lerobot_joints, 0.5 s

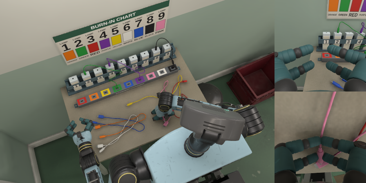R joints 15 20 -55 106 24 -98 152, 332 -57 806, 0 0 -100, -9 -100 0, 0, tips 19 -5 109, 19 7 109, -19 11 108, -19 -11 108. L joints -48 24 17 124 36 5 83, 422 366 975, 100 0 -9, 0 -100 0, 22, tips 19 19 109, 19 -19 109, -19 -19 110, -19 19 109. Torso joints 772. Base. Camera -38 223 2125, 39 -14 -91, -37 -93 -1
{"right_j1.pos": 15.3, "right_j2.pos": 19.9, "right_j3.pos": -54.6, "right_j4.pos": 106.2, "right_j5.pos": 24.2, "right_j6.pos": -98.0, "right_j7.pos": 152.0, "right_grip.pos": 0, "right_thumb_x.pos": 18.6, "right_thumb_y.pos": -5.4, "right_thumb_z.pos": 108.7, "right_index_x.pos": 18.6, "right_index_y.pos": 7.4, "right_index_z.pos": 108.6, "right_middle_x.pos": -18.6, "right_middle_y.pos": 11.2, "right_middle_z.pos": 107.9, "right_ring_x.pos": -18.6, "right_ring_y.pos": -10.9, "right_ring_z.pos": 108.0, "left_j1.pos": -47.6, "left_j2.pos": 24.3, "left_j3.pos": 16.6, "left_j4.pos": 123.9, "left_j5.pos": 36.1, "left_j6.pos": 5.2, "left_j7.pos": 82.7, "left_grip.pos": 20, "left_thumb_x.pos": 18.6, "left_thumb_y.pos": 19.2, "left_thumb_z.pos": 109.3, "left_index_x.pos": 18.6, "left_index_y.pos": -19.2, "left_index_z.pos": 109.3, "left_middle_x.pos": -18.6, "left_middle_y.pos": -19.1, "left_middle_z.pos": 109.5, "left_ring_x.pos": -18.6, "left_ring_y.pos": 18.9, "left_ring_z.pos": 108.9, "t1.pos": 772.1, "forward.pos": 0.0, "left.pos": 0.0, "turn_left.pos": 0.0}

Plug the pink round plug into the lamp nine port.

{"right_j1.pos": 16.4, "right_j2.pos": 20.2, "right_j3.pos": -55.2, "right_j4.pos": 106.7, "right_j5.pos": 25.2, "right_j6.pos": -98.7, "right_j7.pos": 152.8, "right_grip.pos": 0, "right_thumb_x.pos": 18.6, "right_thumb_y.pos": -0.4, "right_thumb_z.pos": 105.3, "right_index_x.pos": 18.6, "right_index_y.pos": -0.8, "right_index_z.pos": 103.1, "right_middle_x.pos": -18.6, "right_middle_y.pos": 4.2, "right_middle_z.pos": 103.5, "right_ring_x.pos": -18.6, "right_ring_y.pos": -3.8, "right_ring_z.pos": 103.6, "left_j1.pos": -47.6, "left_j2.pos": 24.3, "left_j3.pos": 16.6, "left_j4.pos": 123.8, "left_j5.pos": 36.0, "left_j6.pos": 5.3, "left_j7.pos": 82.7, "left_grip.pos": 20, "left_thumb_x.pos": 18.6, "left_thumb_y.pos": 19.0, "left_thumb_z.pos": 109.5, "left_index_x.pos": 18.6, "left_index_y.pos": -19.2, "left_index_z.pos": 109.2, "left_middle_x.pos": -18.6, "left_middle_y.pos": -19.3, "left_middle_z.pos": 109.7, "left_ring_x.pos": -18.6, "left_ring_y.pos": 19.2, "left_ring_z.pos": 108.8, "t1.pos": 772.5, "forward.pos": 0.0, "left.pos": 0.1, "turn_left.pos": 0.0}
